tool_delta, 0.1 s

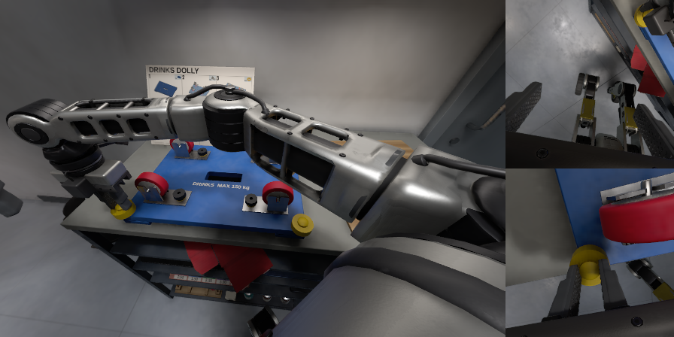R -321 333 245, 0 100 0, 100 0 -9, 22. L -326 155 80, 0 100 0, 83 0 56, 110. Base. Head -34 42. Camera 1261, 0 67 74, 100 0 0

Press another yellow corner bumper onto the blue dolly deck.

R500500508500500500478 B500500500
